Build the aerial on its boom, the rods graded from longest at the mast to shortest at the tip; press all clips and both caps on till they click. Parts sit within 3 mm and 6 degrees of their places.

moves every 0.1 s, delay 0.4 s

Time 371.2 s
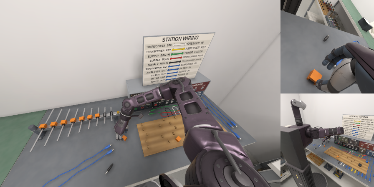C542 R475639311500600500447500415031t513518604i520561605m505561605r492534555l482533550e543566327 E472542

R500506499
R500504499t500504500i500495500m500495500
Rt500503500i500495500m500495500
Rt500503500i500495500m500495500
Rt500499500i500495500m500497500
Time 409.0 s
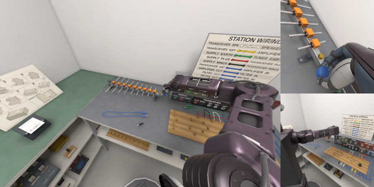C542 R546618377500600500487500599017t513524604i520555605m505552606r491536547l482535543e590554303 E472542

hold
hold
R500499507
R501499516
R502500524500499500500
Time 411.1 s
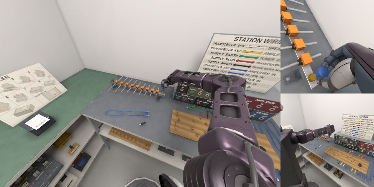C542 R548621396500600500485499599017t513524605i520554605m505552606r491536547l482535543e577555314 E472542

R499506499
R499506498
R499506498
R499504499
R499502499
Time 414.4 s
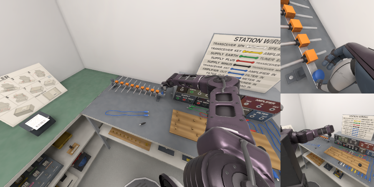C542 R547626396500600500485500599027t513519604i520559605m505559605r491534555l482533550e575556316 E472542

Rt500503500i500494500m500495500
Rt500503500i500494500m500495500
Rt500504500i499494500m500495500
Rt500498500i499495499m500495500
Rm500495500
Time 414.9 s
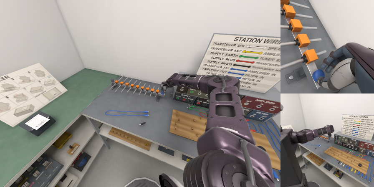C542 R547626396500600500485500599014t513525604i520550605m505551605r491534555l482533550e575556316 E472542

Rt500504499i500497499m500499499
Rt500505500i500500501m500498500
hold
Rt500503500
Rt500504501
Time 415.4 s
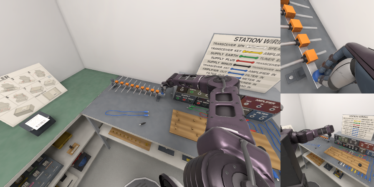C542 R547626396500600500485500599005t513526604i520542605m505544605r491534555l482533550e575556316 E472542

hold
R499502498t500504500
R499505498t500504498i500498499m500498499
R499506499t500507497i499496498m500497498r500500499l500500499
R500507499t500509497i499494498m499495498r500500497l501500498
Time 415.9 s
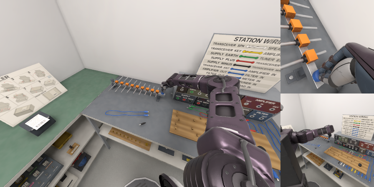C542 R547626396500600500485500599000t513532604i520542606m505542605r491534555l482533550e575556316 E472542

R500509499
R500512500l501500498
R500514500r500500498l500500498
R501516500
Rr500501498l500501498
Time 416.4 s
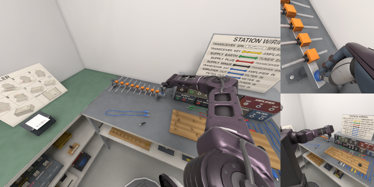C542 R547628396500600501485499599000t512533604i520541605m505540605r491534554l482533549e575557317 E472542

hold
hold
R501504501r500501499l500501499
R501493500
R499480498
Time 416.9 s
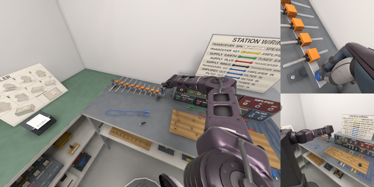C542 R547628397499600502485498599000t512533605i520539605m505539604r492534551l482533546e575558318 E472542

R496471492500498500500t501507498
R494477484500496500500t501500499i501504501m501504500r500500501l500500501
R493487480500495500500t500487500i502516502m501518501r500498503
R494495482500495500500t500479500i502525501m501524501r500498504l500499503
R495498486500496500500t500480500i500521500m500522500r500498503
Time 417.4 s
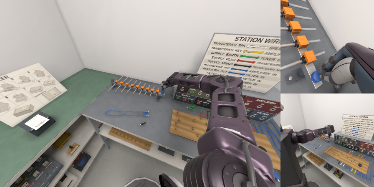C542 R547623395500600500485500599000t512534604i520539605m505540605r492535549l482535545e576556314 E472542

R497499491i499514499r500500502l500500502
R498499496500499500500i498506499l500500501
Rr500501502l501499502
hold
Ri500501500l500500501
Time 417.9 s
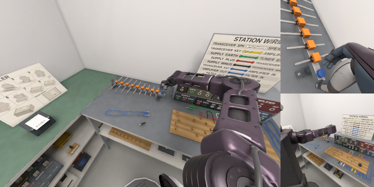C542 R544618387500600500477500597037t513515605i521563606m506564605r492533553l482534548e583554310 E472542

Rl500500501
R500500499
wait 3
R499500499 B499499497
B494496488
B487493475
B480489462
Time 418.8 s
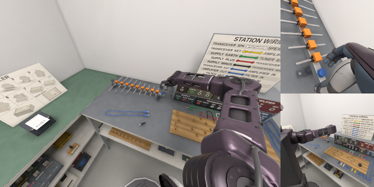C542 R544618387500600500476500597043t513511604i520567605m505567605r492534556l482533550e583554309 E472542

B474486451
B469484441
B465483434
B463481429
B462480426
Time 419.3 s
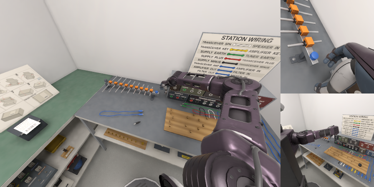C542 R545618387500600500477500597043t513511604i520567605m505567605r492534556l482533550e585554308 E472542

B462481426
B463482430
B465483435
B469484441
B475486450
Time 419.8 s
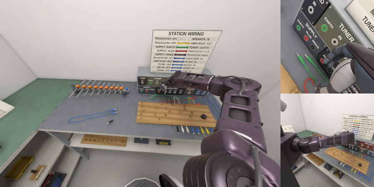C542 R544618387500600500477500597043t513511604i520567605m505567605r492534556l482533550e584554309 E472542

B480489461
B487493474
R497500500 B494497487
hold
hold
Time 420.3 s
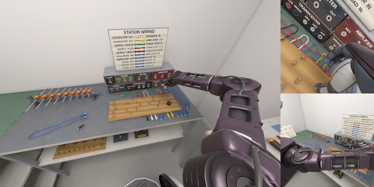C542 R544618387500600501476499597043t513511604i520567605m505567605r492534556l482533550e583554310 E472542

hold
hold
hold
hold
hold
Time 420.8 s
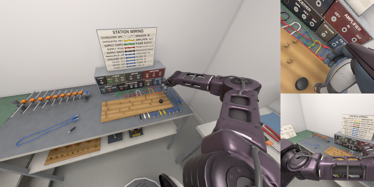C542 R544618387500600500476500597043t513511604i520567605m505567605r492534556l482533550e584554309 E472542

R499501499
R500510498
R500521498
R499529498
R499532498
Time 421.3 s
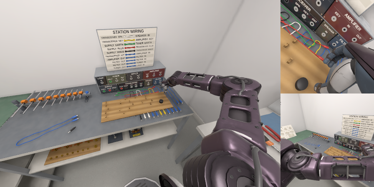C542 R544618387500600500476500597043t513511604i520567605m505567605r492534556l482533550e584554309 E472542

R500529499
R499524499
R500513499
R500504498
hold
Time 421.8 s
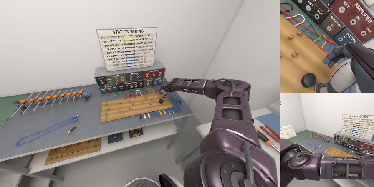C542 R545632387500600500476500597043t513511604i520567605m505567605r492534556l482533550e581558311 E472542

hold
hold
hold
R498498499
hold
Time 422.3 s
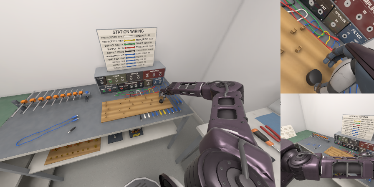C542 R545637386500600500476500597043t513511604i520567605m505567605r492534556l482533550e579560313 E472542

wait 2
R500506500
R500512500
R499514499
R499513498
R499512498
R500509499t500505500i500495500m500495500
